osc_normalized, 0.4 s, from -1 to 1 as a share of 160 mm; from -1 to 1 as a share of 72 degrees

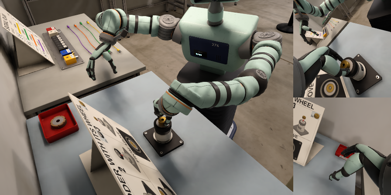R 599 -234 176, 21 35 -91, 87 -50 1, 70, tips 13 -2 105, 18 81 106, 4 81 106. L 630 35 101, 0 -1 -100, 41 91 -1, 13, tips 13 -22 104, 12 -57 105, 5 -38 53. Base. Camera 1042 286 619, -61 -45 -65, -55 83 -6

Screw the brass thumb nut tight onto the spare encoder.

[0.001, -0.002, -0.001, 0.000, 0.000, 0.000, -0.74, 0.000, 0.000, 0.000, 0.000, 0.000, 0.000, 0.000, 0.000, 0.000, -0.001, 0.001, 0.005, 0.006, 0.002, 0.160, 0.65, -0.003, 0.080, 0.019, -0.010, -0.074, 0.018, 0.000, 0.000, 0.000, 0.000, 0.000, 0.000]
